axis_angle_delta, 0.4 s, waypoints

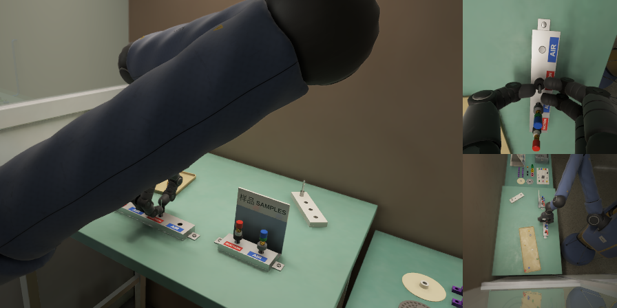R 379 -568 37, 1 0 -100, -69 72 -1, 10, tips 0 -19 159, 15 16 160, -15 13 159. Base. Camera -394 -479 501, 88 -30 -37, -28 -95 9

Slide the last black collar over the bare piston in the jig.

position: 0.1 0.0 1.8; rotation: 0.62 -0.78 -0.05 0.1; gripper: 2.1; thumb: 0.0 -0.5 0.0; index: 0.0 0.6 0.0; middle: 0.0 0.7 0.0
base: 0.0 0.0 0.0
